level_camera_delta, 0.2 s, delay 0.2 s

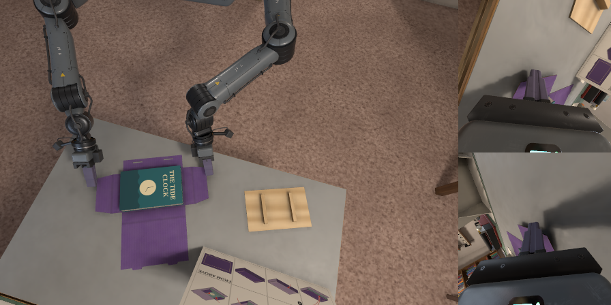R -418 864 227, 3 67 -74, -9 74 66, 0. L -21 863 275, 14 81 -57, 10 -59 -80, 0. Base. Camera 890, 5 93 37, 100 -6 0

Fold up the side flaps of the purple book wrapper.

R511488501500499499501 L491488500500501502501 B500500500
